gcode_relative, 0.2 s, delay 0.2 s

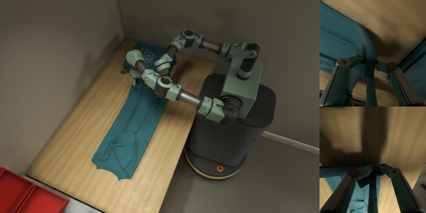R 463 74 110, -1 -1 -100, -86 52 0, 4, tips 0 -3 147, 8 8 147, -13 8 141. L 645 71 109, 0 0 -100, 85 -52 0, 1, tips 0 0 145, 15 -7 141, -2 -9 146. Base. Camera 132 904 1297, 22 -50 -84, -93 -36 -3

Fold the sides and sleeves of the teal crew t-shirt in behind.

T1 G91 G1 X0.4 Y5.1 Z4.6 A0.0 B0.0 C0.0 S28.1
T2 G91 G1 X0.2 Y6.5 Z5.0 A0.0 B0.0 C0.0 S28.1
